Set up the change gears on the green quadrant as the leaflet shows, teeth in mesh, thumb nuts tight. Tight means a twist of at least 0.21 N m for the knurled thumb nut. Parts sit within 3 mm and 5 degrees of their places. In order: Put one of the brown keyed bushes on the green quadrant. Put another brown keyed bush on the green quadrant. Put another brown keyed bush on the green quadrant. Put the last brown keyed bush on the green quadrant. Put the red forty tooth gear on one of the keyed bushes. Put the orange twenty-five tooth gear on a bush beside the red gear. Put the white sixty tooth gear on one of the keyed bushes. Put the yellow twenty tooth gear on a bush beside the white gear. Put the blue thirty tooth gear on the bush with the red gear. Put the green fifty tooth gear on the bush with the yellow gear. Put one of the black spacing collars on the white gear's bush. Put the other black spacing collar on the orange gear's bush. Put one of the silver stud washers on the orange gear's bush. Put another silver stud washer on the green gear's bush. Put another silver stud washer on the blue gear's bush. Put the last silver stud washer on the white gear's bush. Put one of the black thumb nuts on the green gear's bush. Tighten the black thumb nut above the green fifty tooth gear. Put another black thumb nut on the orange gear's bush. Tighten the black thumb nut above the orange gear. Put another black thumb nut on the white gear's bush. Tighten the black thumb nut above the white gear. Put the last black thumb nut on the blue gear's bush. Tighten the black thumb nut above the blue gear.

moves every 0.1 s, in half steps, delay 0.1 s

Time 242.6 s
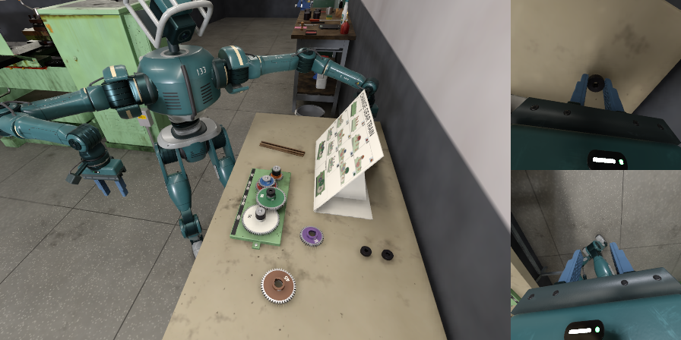C542 R382644389500600499400500509050e312589415 L617662506500600499600500494028e550592539

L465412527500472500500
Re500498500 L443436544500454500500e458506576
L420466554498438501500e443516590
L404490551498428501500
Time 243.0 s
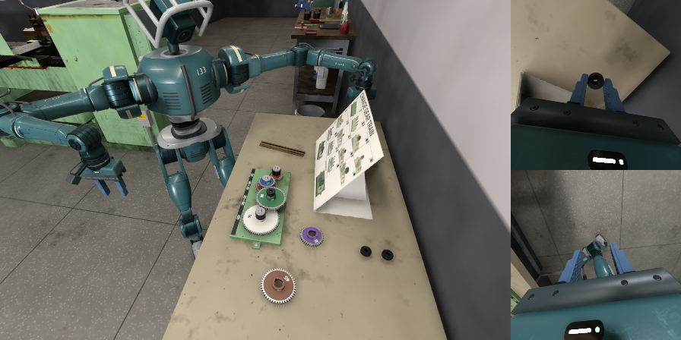C542 R382644388500600499400500509050e312588415 L608645513501600498598499520027e541592555

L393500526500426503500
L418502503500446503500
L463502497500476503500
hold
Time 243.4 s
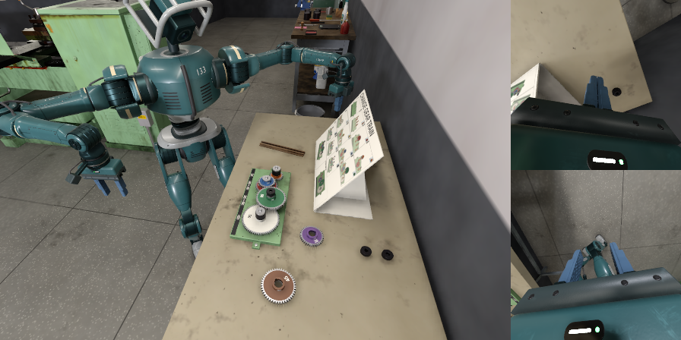C542 R382644389500600499400501509050e312588415 L589644517501600498580500560000e531593566

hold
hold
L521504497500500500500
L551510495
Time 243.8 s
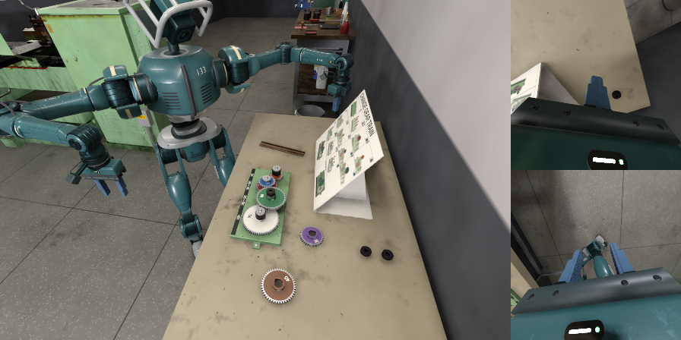C542 R382644389500600499400500509050e312588415 L590645517500600498579501561000e533593565

L582520490
L603528487
L607534489
L597538490502500499540
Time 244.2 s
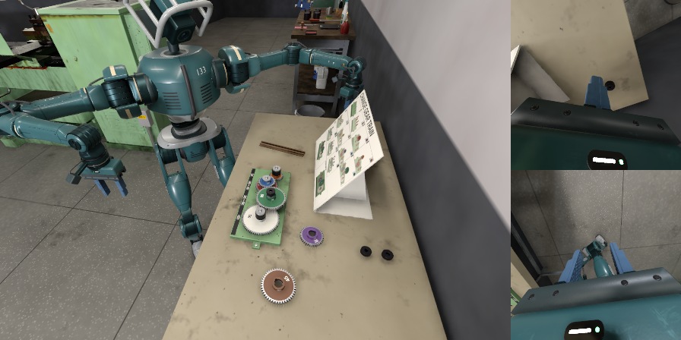C542 R382644389500600499400500509050e312588415 L609650515500600498579502561000e545591550

L569534493502500499540
L539524496502500499540
L517512498500500497538
hold
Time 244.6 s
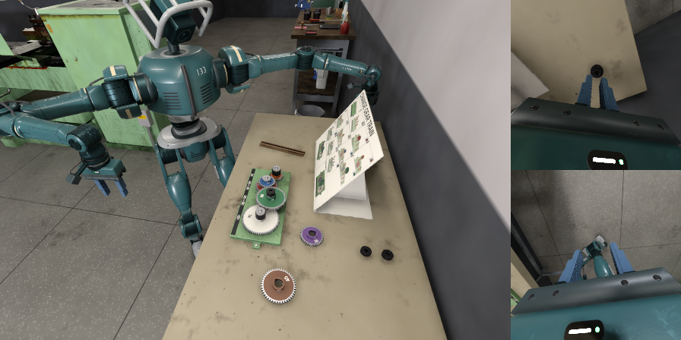C542 R382644388500600499400500509050e312588415 L622656514500600499579501561024e551591537

hold
L500500500
hold
hold
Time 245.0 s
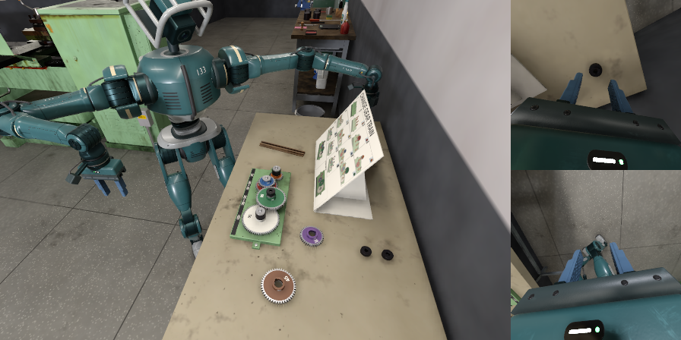C542 R382644389500600499400500509050e312588415 L622656514501600499579500561048e551591538

L498518501
L497536500
L497546500
L500548500
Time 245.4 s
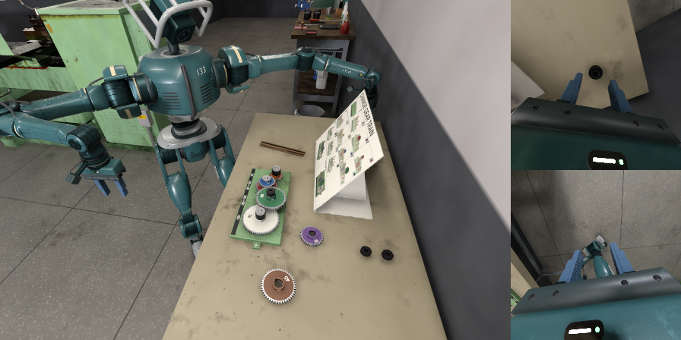C542 R382644389500600499400500509050e312588415 L621661514501600499579500561048e551592537

L500540500
L500530500
L500514500
L500504500
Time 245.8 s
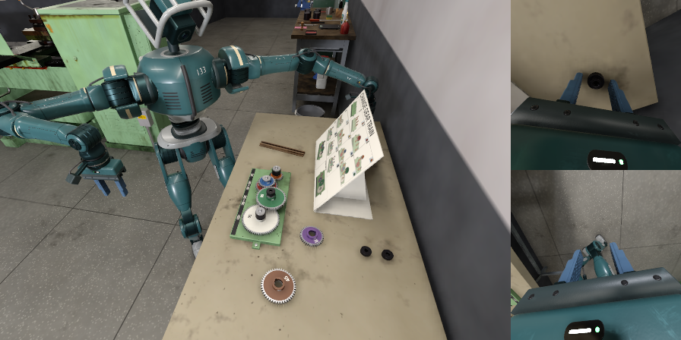C542 R382644389500600499400500509050e312588415 L622669514501600499579500561048e552593535

hold
L500500500500500500460
L500500500501500502460
L500500500501500502460
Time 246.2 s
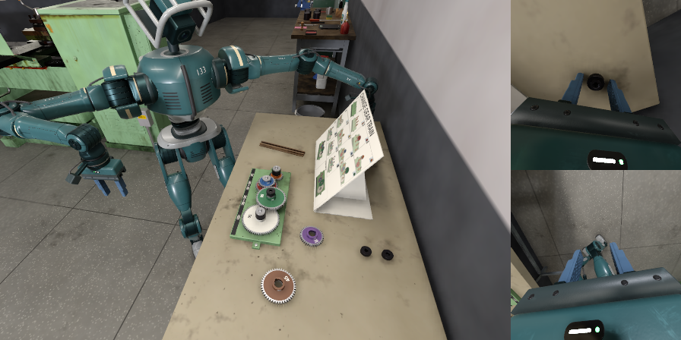C542 R382644389500600499400500509050e312588415 L622669514500600499579501561036e552593534

L500500500500500500464
hold
hold
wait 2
R500480500500500500496 L500480500
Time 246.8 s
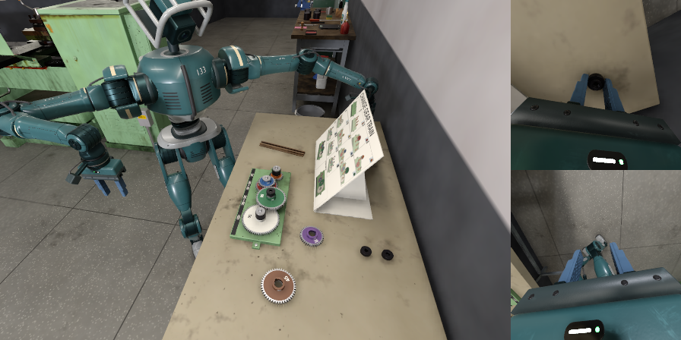C542 R382644389500600499400500509050e312588415 L622669514500600499579501561028e552593534

R504458502502500499500 L500456500
R522436504505496490500 L500426500
R545426506510492478500 L500402500
R579440511515486463500 L499390498
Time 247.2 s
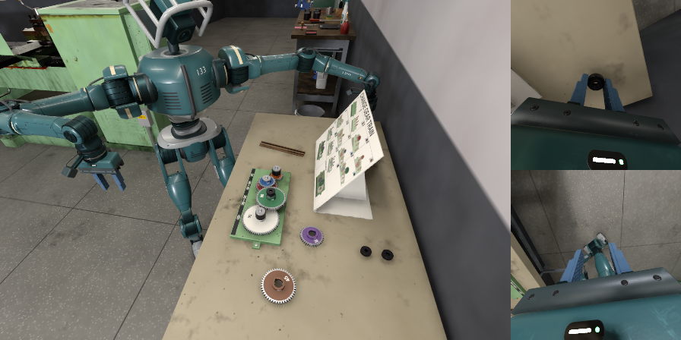C542 R386633389506600502400506507046e313586414 L622657514500600499579500561028e551591538

R609462516521480450500 L494388500501502502500
R622480519522478443500 L479396497498512504500
R625490519521480436500 L458408494495522510500
R625492519520482435500e526498472 L426438491492538515500
